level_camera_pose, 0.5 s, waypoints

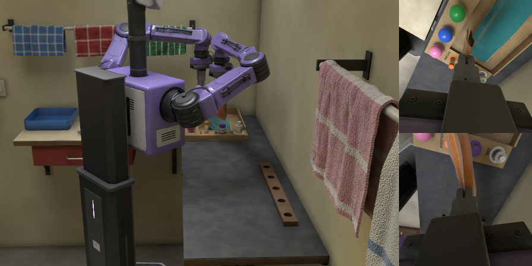R 96 506 1900, 0 100 0, 89 0 45, 2. L 13 507 2065, 0 100 -1, 90 0 44, 2. Base. Camera 735, 0 34 94, 100 -1 0
R524626725500600500589500545002 L503627766500600499590500544002 B500500500

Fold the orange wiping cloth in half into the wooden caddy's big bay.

R524626724500600500590500544000 L503626765500600500590501544000 B499500499
